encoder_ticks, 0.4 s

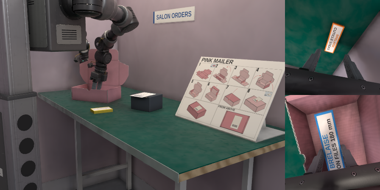R joints 86 -15 -121 70 -45 10 -104, 468 136 47, -7 25 -97, 97 25 0, 43. L joints 87 38 -109 59 -57 5 104, 680 412 106, 25 -4 -97, 18 98 0, 59. Torso joints 754. Base. Camera -680 -1086 338, 78 60 -18, 61 -79 0
3023,1874,667,2848,1531,2161,862,43,3038,2475,811,2720,1404,2102,3236,59,754,0,0,2048

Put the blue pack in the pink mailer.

2981,1869,652,2810,1541,2147,836,40,3037,2474,811,2717,1404,2103,3235,59,754,0,0,2048
